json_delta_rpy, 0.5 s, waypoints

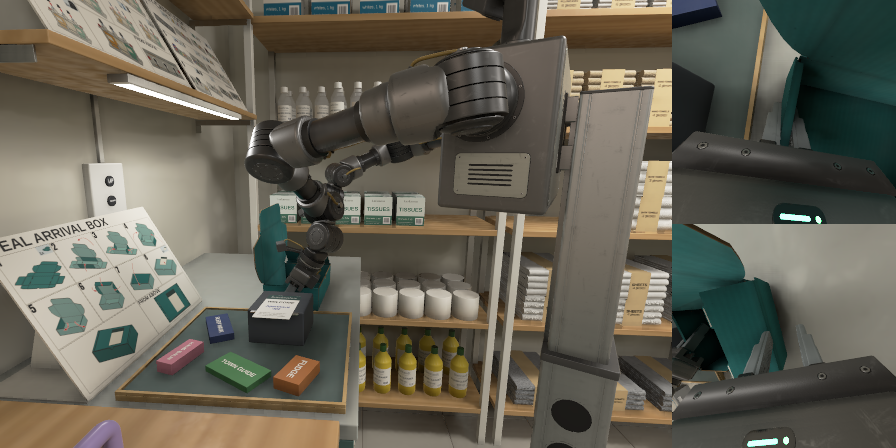R 618 -75 79, 7 39 -92, 42 -85 -33, 34. L 529 165 23, 48 24 -85, 45 -89 0, 9. Base. Camera -81 819 396, 55 -81 -18, -83 -56 1

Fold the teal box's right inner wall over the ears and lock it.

{"right": {"position": {"x": -0.5, "y": 36.5, "z": -0.5}, "rotation": {"roll": 3.2, "pitch": -4.2, "yaw": -2.3}, "grip": 0.54}, "left": {"position": {"x": 1.0, "y": 2.0, "z": -8.5}, "rotation": {"roll": 1.3, "pitch": -2.1, "yaw": -0.8}, "grip": 0.06}}
